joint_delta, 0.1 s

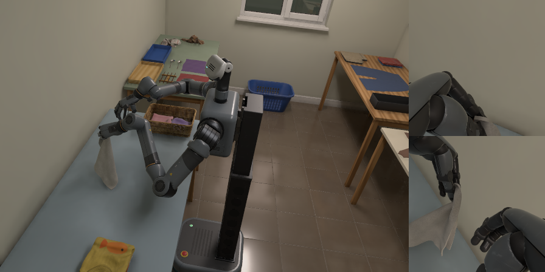R joints 49 54 -43 127 48 -74 44, 555 -53 1111, 11 6 -99, 86 49 12, 44, tips 17 16 124, 26 77 125, 6 77 125, -15 77 121. L joints 27 33 -32 123 6 -82 105, 614 97 1102, 45 -54 -71, -77 -64 0, 0, tips 15 -37 125, 24 -49 124, 6 -50 125, -13 -48 121. Torso joints 710. Base. Camera -18 1423 2098, 7 -82 -57, -98 -15 9

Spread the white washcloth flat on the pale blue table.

R500500500500500500500499t500500500i500500500m500500500r500500500 Lt507465484i498517492m500509495r500500500 B500500500
